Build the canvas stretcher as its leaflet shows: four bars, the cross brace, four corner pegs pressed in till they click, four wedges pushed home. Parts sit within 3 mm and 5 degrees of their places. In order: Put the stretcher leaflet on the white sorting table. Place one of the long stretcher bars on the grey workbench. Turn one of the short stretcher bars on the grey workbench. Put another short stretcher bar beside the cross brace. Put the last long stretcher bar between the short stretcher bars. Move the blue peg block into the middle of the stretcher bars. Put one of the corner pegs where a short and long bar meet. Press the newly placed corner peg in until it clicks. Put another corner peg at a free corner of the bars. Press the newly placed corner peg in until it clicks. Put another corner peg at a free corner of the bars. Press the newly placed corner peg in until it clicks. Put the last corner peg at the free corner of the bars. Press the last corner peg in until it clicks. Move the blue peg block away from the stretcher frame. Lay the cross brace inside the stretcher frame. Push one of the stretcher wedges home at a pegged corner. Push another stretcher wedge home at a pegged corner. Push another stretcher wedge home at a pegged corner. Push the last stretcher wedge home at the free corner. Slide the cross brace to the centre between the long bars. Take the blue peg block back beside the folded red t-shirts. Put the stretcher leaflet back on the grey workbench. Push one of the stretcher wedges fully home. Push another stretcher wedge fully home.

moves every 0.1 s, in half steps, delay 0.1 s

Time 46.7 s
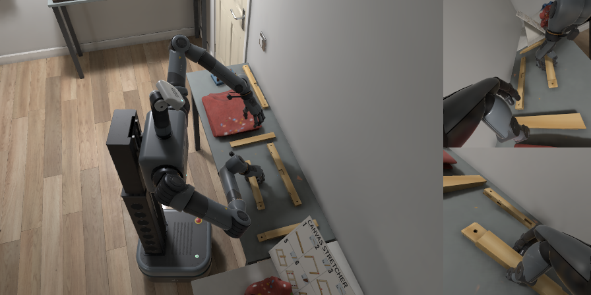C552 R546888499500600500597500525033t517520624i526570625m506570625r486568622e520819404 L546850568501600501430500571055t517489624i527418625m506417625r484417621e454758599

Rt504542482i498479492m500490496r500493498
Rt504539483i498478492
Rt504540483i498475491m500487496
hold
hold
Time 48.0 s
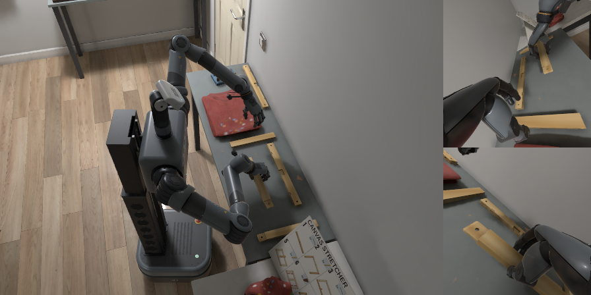C552 R551872491500600500592500539030t517524623i526570625m506569624r486569622e519807391 L546850568501600501430500571055t517489624i527418625m506417625r484417621e454758599

R539500427498464501500
R537500428500464500500
R539500427500464500500
R536500429500464500500
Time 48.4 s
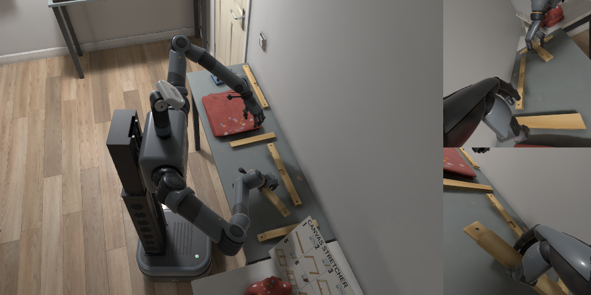C552 R559872475500600500578500563030t517524623i526570625m506569624r486569622e512796377 L546850568501600501430500571055t517489624i527418625m506417625r484417621e454758599

R532498435500464500500
R528498441498464501500e497430497
R517498450498464501500e506424513
R506498460500464500500e508438518
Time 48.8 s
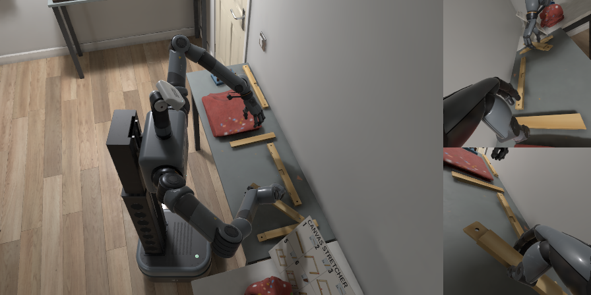C552 R566872460500600500557500582030t517524623i526570625m506569624r486569622e509784373 L546850567501600501430500571055t517489624i527418625m506417625r484417621e454758599

R494498472500466500500e503462512
R484498483498464501500e498488501
R473500493498464501500e498512495
R466500498498462501500e496520491
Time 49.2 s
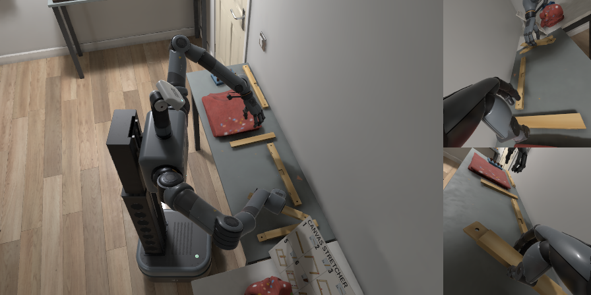C552 R566871453501600500533500594030t517524623i526570625m506569624r486568622e509775374 L546850568501600501430500571055t517489624i527418625m506417625r484417621e454758599

R466500498498462501500e492522488
R466498498501462502500e493520490
R467500500501464502500
R469502499498464501500
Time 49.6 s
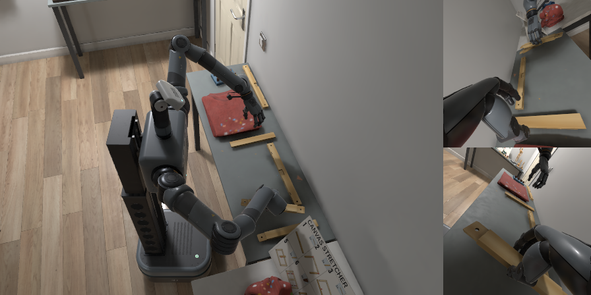C552 R559871453501600500505500600030t517524623i526570625m506569624r486569622e508779372 L546850568501600501430500571055t517489624i527418625m506417625r484417621e454758599

R467506500498464501500
R469512499500466500500
R477530497500474500500
R488546499498484501500
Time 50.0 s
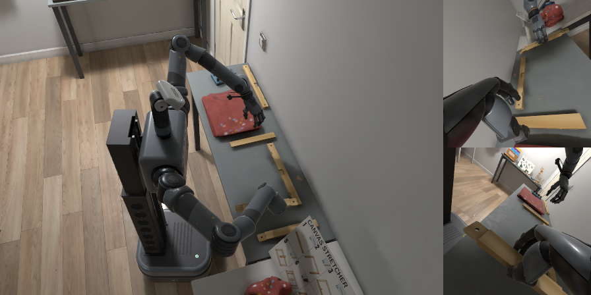C552 R552873453501600500479500598030t517524623i526570625m506569624r486568622e508783372 L546850568501600501430500571055t517489624i527418625m506417625r484417621e454758599

R496550500e516522515
R498542501e511516510
R500526500e505512506
R499510498
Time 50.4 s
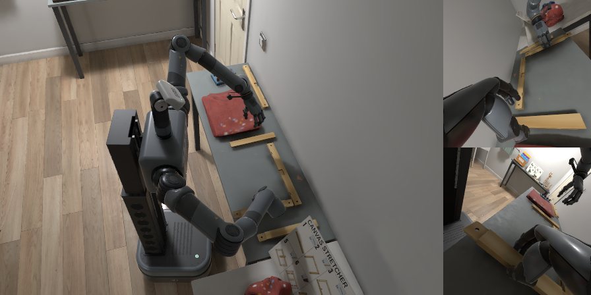C552 R550883453500600500472500596030t517524623i526570625m506569624r486569622e511788374 L546850568501600501430500571055t517489624i527418625m506417625r484417621e454758599

hold
hold
hold
hold
R505508498503496501500
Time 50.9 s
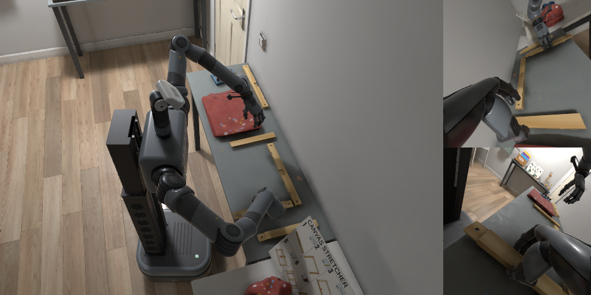C552 R550884453500600499472501596030t517524623i526570625m506569624r486568622e511788374 L546850568501600501430500571055t517489624i527418625m506417625r484417621e454758599

R509518496505492502500
R511520499
R512516501501498502500
R513508505500498500500
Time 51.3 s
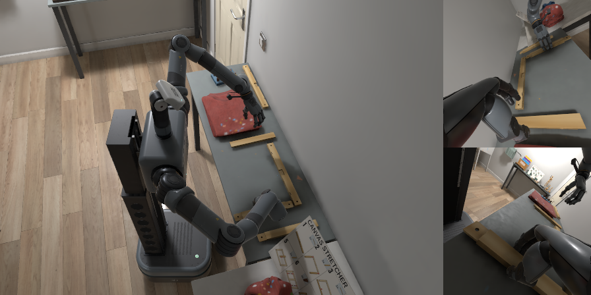C552 R552887452499600502468498595030t517524623i526570625m506569624r486568622e512792376 L546850567501600501430500571055t517489624i527418625m506417625r484417621e454758599

R515502504
R516502506
R514502507
R511502504
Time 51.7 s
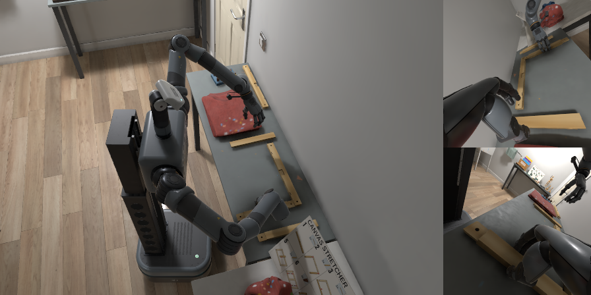C552 R555888453499600502467498595030t518524623i526570625m506569624r486568622e513794378 L546850568501600501430500571055t517489624i527418625m506417625r484417621e454758599

hold
Rt503540483m500488497r500492497
hold
hold
R511502504
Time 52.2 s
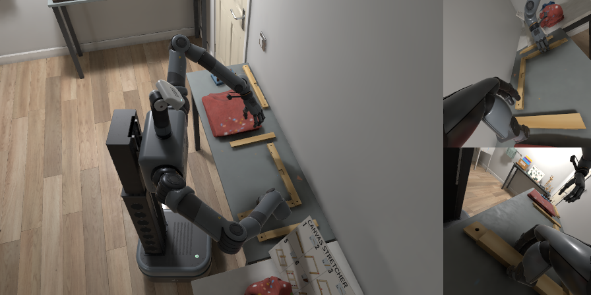C552 R556888454499600502468498595029t517523623i526570625m506569625r486568621e514794379 L546850568501600501430500571055t517489624i527418625m506417625r484417621e454758599

R519502507
R521504508
R519504507
R516504506
